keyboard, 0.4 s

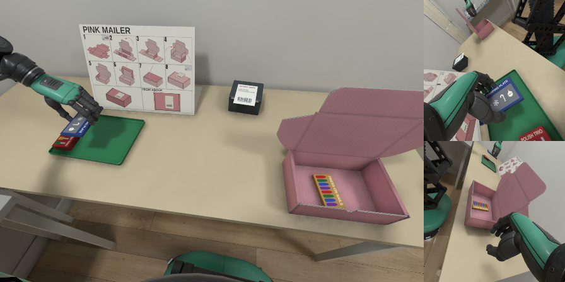R 522 361 139, -7 100 4, -83 -8 55, 27, tips 15 26 124, 21 68 125, 4 68 125, -12 69 121, -27 71 109. L -412 386 390, 0 100 0, -99 0 15, 61, tips 15 -7 124, 21 -84 125, 4 -83 125, -13 -83 122, -27 -90 109. Base. Head 12 45. Camera 1284, -2 79 61, 100 3 0

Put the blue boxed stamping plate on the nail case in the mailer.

R> x1 L> d84 r6 s31 x15
